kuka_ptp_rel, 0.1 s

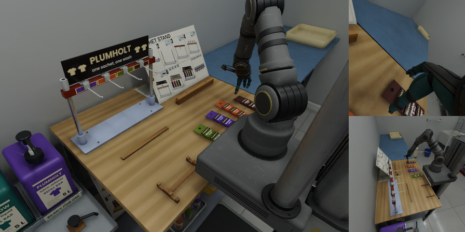R joints 30 36 -19 115 106 -17 -61, 315 -374 69, 1 -1 -100, -4 -100 1, 80, tips 13 -7 104, 18 84 106, 3 86 106. Torso joints 587. Base. Camera -43 551 628, 50 -59 -63, -74 -67 4

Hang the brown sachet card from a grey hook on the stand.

PTP_REL {A1 0.94, A2 -0.08, A3 0.96, A4 -0.35, A5 1.24, A6 -0.38, A7 -1.75}
GRIP(80.2)
